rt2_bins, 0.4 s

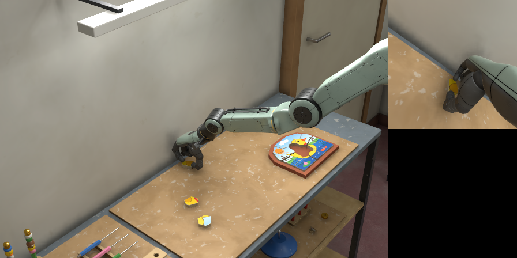R 777 133 19, 0 0 -100, 100 1 0, 21, tips 23 28 129, 23 84 131, 8 52 78, -14 50 70. Base. Camera -359 1302 1227, 58 -61 -54, -74 -68 -2

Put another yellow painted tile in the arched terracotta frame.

0 127 128 141 128 128 128 241 128 128 128 128 128 128 128 128 128 128 129 128 128 128 128
